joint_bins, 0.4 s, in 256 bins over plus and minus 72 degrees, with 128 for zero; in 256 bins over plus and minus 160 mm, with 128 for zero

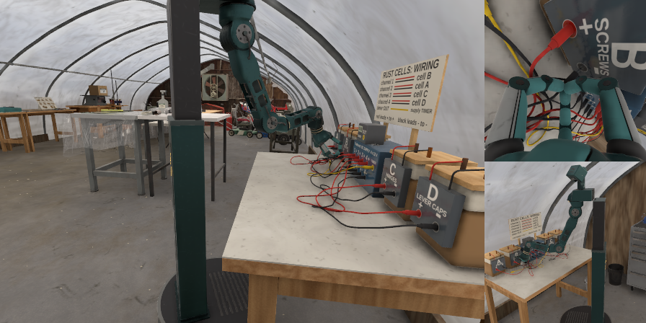R joints -9 19 86 3 -80 86, 596 3 64, 47 -53 -71, -8 -82 56, 1, tips 0 -11 137, 6 3 134, -8 5 138. Torso joints 710. Base. Camera -205 -926 327, 31 92 -25, 95 -32 2

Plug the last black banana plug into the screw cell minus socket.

130 131 124 129 128 126 0 128 128 128 128 128 127 128 127 127 128 128 128 128
